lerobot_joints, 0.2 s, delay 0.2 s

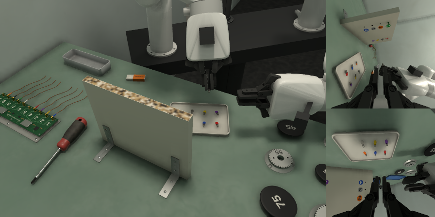R joints -123 20 126 147 -70 23 -100, 522 -291 929, 57 -9 -81, 30 95 10, 7. L joints 24 61 9 65 94 72 -48, 593 -218 917, -21 -98 0, -17 3 99, 10. Camera 997 -475 1339, -70 10 -71, 20 98 -6
{"right_j1.pos": -123.1, "right_j2.pos": 20.3, "right_j3.pos": 126.5, "right_j4.pos": 146.9, "right_j5.pos": -69.6, "right_j6.pos": 22.8, "right_j7.pos": -100.0, "right_grip.pos": 8, "left_j1.pos": 24.4, "left_j2.pos": 61.1, "left_j3.pos": 8.7, "left_j4.pos": 65.4, "left_j5.pos": 93.7, "left_j6.pos": 72.3, "left_j7.pos": -47.8, "left_grip.pos": 11}

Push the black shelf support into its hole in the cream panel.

{"right_j1.pos": -131.2, "right_j2.pos": 30.0, "right_j3.pos": 126.5, "right_j4.pos": 147.9, "right_j5.pos": -64.6, "right_j6.pos": 35.5, "right_j7.pos": -107.0, "right_grip.pos": 0, "left_j1.pos": 24.4, "left_j2.pos": 61.2, "left_j3.pos": 8.7, "left_j4.pos": 65.3, "left_j5.pos": 93.6, "left_j6.pos": 72.3, "left_j7.pos": -47.8, "left_grip.pos": 11}
